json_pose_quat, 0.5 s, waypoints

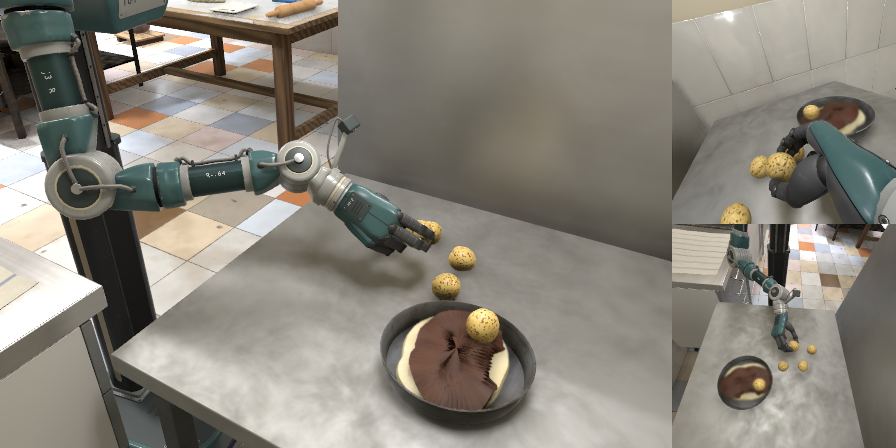R 624 -58 75, 60 51 -62, 69 -72 8, 34, tips 15 22 124, 24 72 125, 6 71 125, -10 40 64, -21 40 58. Camera 757 -825 573, -28 80 -53, 94 34 0
{"arm": {"position": [0.624, -0.058, 0.075], "rotation": [0.127, -0.828, -0.354, -0.417], "gripper": 0.034, "thumb": [0.015, 0.022, 0.124], "index": [0.024, 0.072, 0.125], "middle": [0.006, 0.071, 0.125], "ring": [-0.010, 0.040, 0.064], "little": [-0.021, 0.040, 0.058]}}

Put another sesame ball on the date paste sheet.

{"arm": {"position": [0.653, -0.105, 0.084], "gripper": 0.031, "thumb": [0.015, 0.025, 0.124], "index": [0.024, 0.071, 0.125], "middle": [0.006, 0.070, 0.125], "ring": [-0.010, 0.041, 0.063], "little": [-0.021, 0.040, 0.057]}}
